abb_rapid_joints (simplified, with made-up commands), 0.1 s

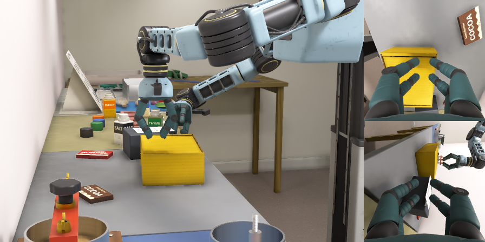R joints -12 53 -8 76 137 -78 -116, 370 -303 76, 22 94 -24, 6 24 97, 20, tips 18 -18 131, 19 18 131, -19 18 131, -19 -18 131. L joints 68 30 -82 101 71 -90 -108, 439 75 132, 0 0 -100, 100 4 0, 18, tips 19 17 131, 19 -17 131, -19 -18 131, -19 17 131. Torso joints 765. Base. Camera 450 1366 385, -6 -98 -17, -100 6 0
T_ROB_R: MoveAbsJ [-12.3,53.4,-8.5,75.8,137.0,-78.4,-115.6], v10, fine, tool0;
T_ROB_R: g_MoveTo 20.0;
T_ROB_R: Set_thumb [18.3,-18.0,130.8];
T_ROB_R: Set_index [18.6,18.2,130.7];
T_ROB_R: Set_middle [-18.6,18.1,131.0];
T_ROB_R: Set_ring [-18.6,-18.4,130.8];
T_ROB_L: MoveAbsJ [68.1,30.3,-82.4,101.0,70.6,-90.0,-108.4], v10, fine, tool0;
T_ROB_L: g_MoveTo 18.0;
T_ROB_L: Set_thumb [18.5,17.3,131.3];
T_ROB_L: Set_index [18.6,-16.9,131.3];
T_ROB_L: Set_middle [-18.6,-17.8,131.3];
T_ROB_L: Set_ring [-18.6,16.8,131.1];
Set_torso [764.5];
Set_base [0.0,0.0,0.0];

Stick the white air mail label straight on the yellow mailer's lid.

T_ROB_R: MoveAbsJ [-11.0,48.3,-9.7,74.8,139.2,-78.4,-117.2], v300, fine, tool0;
T_ROB_R: g_MoveTo 17.5;
T_ROB_R: Set_thumb [18.3,-15.5,130.3];
T_ROB_R: Set_index [18.6,14.3,129.7];
T_ROB_R: Set_middle [-18.6,13.6,130.0];
T_ROB_R: Set_ring [-18.6,-14.3,129.8];
T_ROB_L: MoveAbsJ [68.2,30.3,-82.4,101.0,70.7,-90.1,-108.4], v10, fine, tool0;
T_ROB_L: g_MoveTo 17.9;
T_ROB_L: Set_index [18.6,-16.8,131.4];
T_ROB_L: Set_middle [-18.6,-17.4,131.2];
T_ROB_L: Set_ring [-18.6,16.7,131.4];
Set_torso [763.7];
Set_base [0.0,0.1,0.0];
